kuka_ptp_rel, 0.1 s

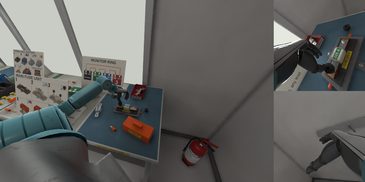R joints 59 61 -39 137 21 -97 140, 522 -305 358, 84 31 -44, 34 -94 0, 96, tips 15 -12 123, 21 106 124, 4 106 125. L joints -5 54 18 102 57 -64 -2, 431 503 61, 0 0 -100, -100 1 0, 35, tips 14 -24 124, 21 -74 125, 4 -74 125. Torso joints 343. Base. Head 44 38. Camera 118 61 562, 57 55 -62, 69 -72 0

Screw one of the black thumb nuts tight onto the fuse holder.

R: PTP_REL {A1 0.10, A2 -0.14, A3 -0.07, A4 0.04, A5 -0.05, A6 -0.18, A7 -0.04}
L: PTP_REL {A1 0.22, A2 -0.10, A3 -0.35, A4 0.15, A5 -0.28, A6 -0.02, A7 0.32}
L: GRIP(35.0)
